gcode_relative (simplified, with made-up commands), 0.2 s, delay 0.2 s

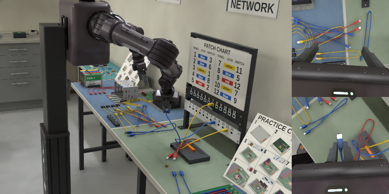R 410 -161 207, 26 41 -87, 84 -54 -1, 13. L 445 197 258, 25 -5 -97, -18 -98 0, 110. Base. Camera -387 -1567 805, 41 85 -31, 91 -42 4

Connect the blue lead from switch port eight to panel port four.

T1 G91 G1 X18.1 Y5.7 Z9.8 A0.1 B0.1 C-8.6 S0.0
